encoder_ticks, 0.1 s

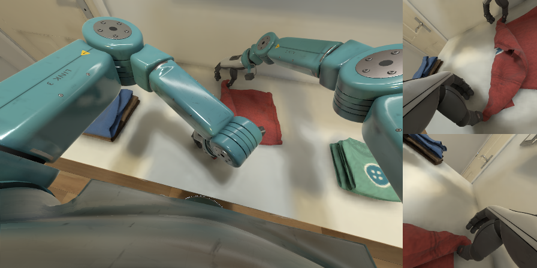R joints 102 2 -123 39 -26 35 124, 684 19 29, 6 12 -99, 44 89 13, 41, tips 15 19 124, 21 75 125, 4 75 125. L joints 100 2 -104 122 76 -109 172, 347 28 31, -9 -10 -99, -61 -78 13, 41, tips 15 -19 125, 21 -75 125, 4 -74 125. Torso joints 199. Base. Head 12 62. Camera 179 13 452, 46 10 -88, 21 -98 0
3213,2070,652,2497,1757,2448,3458,41,15,19,124,21,75,125,4,75,125,3187,2075,866,3435,2916,810,4010,41,15,-19,125,21,-75,125,4,-74,125,199,0,0,2048,2185,2754

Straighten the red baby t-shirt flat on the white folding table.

3251,2098,642,2569,1755,2418,3487,41,15,19,124,21,75,126,4,75,125,3255,2082,862,3464,2959,834,4000,41,15,-19,125,21,-76,126,4,-75,125,199,0,0,2048,2185,2753
